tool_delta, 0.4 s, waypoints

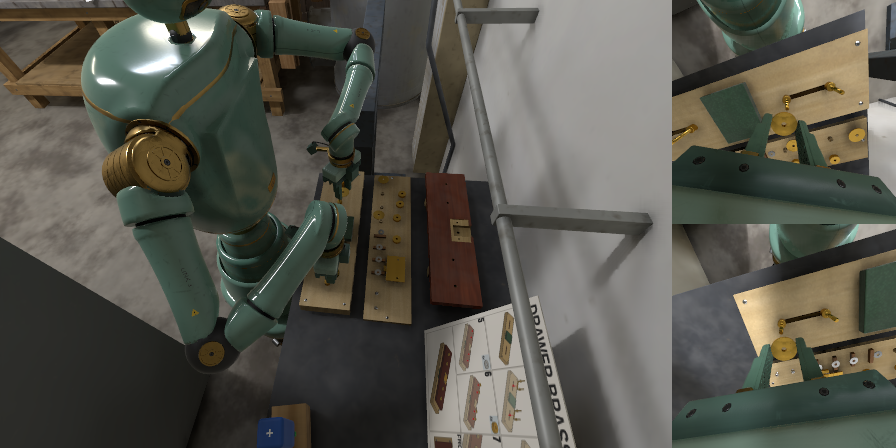R -50 701 351, 0 100 0, 15 0 99, 33. L -19 700 612, 0 100 0, 62 0 79, 34. Base. Camera 811, -5 82 57, 100 6 0

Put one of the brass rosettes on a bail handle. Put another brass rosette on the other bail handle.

R518500508500500500488 L517501509500500500488 B500500500
